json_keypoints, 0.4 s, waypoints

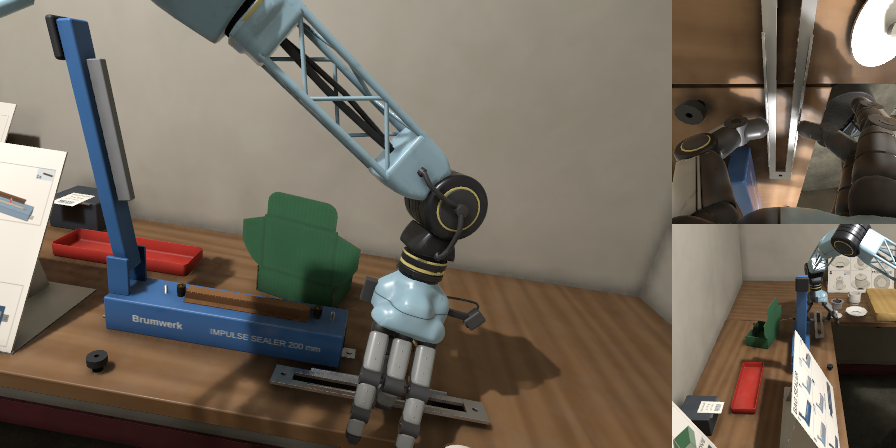R 686 -239 23, -17 9 -98, -94 -33 13, 35, tips 0 -32 159, 30 96 176, 0 27 160, -30 95 176. Camera 201 -344 437, 87 36 -34, 43 -90 12
{"arm": {"points": [706.0, -248.9, 141.0, 711.8, -229.5, 19.5, 660.2, -247.5, 26.7], "thumb": [0.0, -31.6, 158.5], "index": [30.3, 95.6, 176.1], "middle": [0.0, 26.9, 160.4], "ring": [-30.3, 95.2, 175.8]}}

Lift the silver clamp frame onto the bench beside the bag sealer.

{"arm": {"points": [705.8, -248.8, 133.7, 705.1, -232.0, 13.1, 667.2, -245.2, 18.3], "thumb": [0.0, -21.5, 154.2], "index": [30.3, 96.1, 175.9], "middle": [0.0, 11.1, 153.4], "ring": [-30.3, 96.2, 176.1]}}
